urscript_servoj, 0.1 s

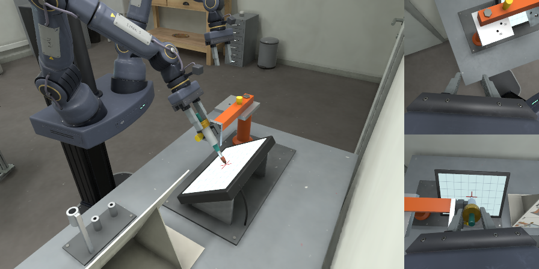R joints -9 29 11 110 -79 38 79, 540 -137 233, 57 -10 -81, -7 -99 7, 39. L joints 3 10 -2 106 -9 48 -38, 462 259 281, 27 -18 -95, -57 -82 0, 50. Torso joints 530. Base. Camera 831 -801 690, -33 75 -57, 92 40 -1
servoj([-0.1654, 0.5147, 0.1855, 1.9240, -1.3768, 0.6617, 1.3760]) # right
rq_move(164) # right
servoj([0.0596, 0.1828, -0.0435, 1.8414, -0.1557, 0.8340, -0.6689]) # left
rq_move(139) # left
set_torso([0.530])
set_base([0.000, 0.000, 0.0000])

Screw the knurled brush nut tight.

servoj([-0.1761, 0.5144, 0.1714, 1.9287, -1.3844, 0.6540, 1.8713]) # right
rq_move(186) # right
set_base([0.000, 0.000, 0.0001])
